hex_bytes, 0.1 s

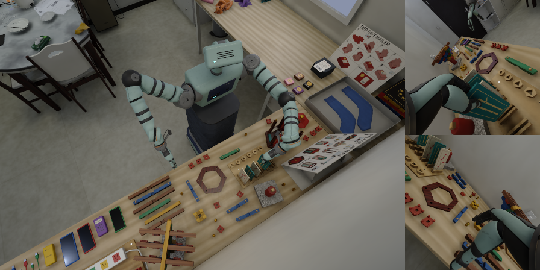R -226 1098 389, 0 100 0, 51 0 -86, 81, tips 13 -10 103, 18 89 104, 3 90 105. L 301 1087 378, 0 100 0, 86 0 50, 0, tips 13 -34 104, 18 -44 104, 3 -44 105. Base. Camera 2052, -4 90 44, 100 4 0

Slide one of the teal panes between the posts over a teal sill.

8008008008008008000008008008008008008008008008008018056E5800800800FFF800800800800800800800800800800800800
